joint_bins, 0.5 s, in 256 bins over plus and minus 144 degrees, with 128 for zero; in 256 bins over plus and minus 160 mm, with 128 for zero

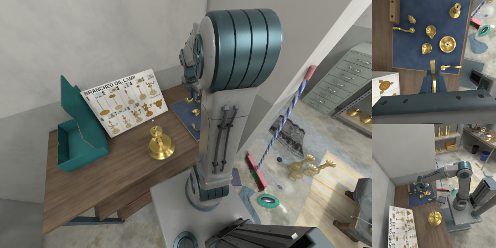R joints 13 6 -3 114 -10 54 -119, 460 -147 235, 6 -17 -98, -95 -31 -1, 8. Torso joints 494. Base. Head -25 52. Camera -8 119 679, 56 -26 -79, -42 -91 0

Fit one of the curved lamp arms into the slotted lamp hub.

121 116 135 142 128 127 133 0 128 128 128 128 128 128
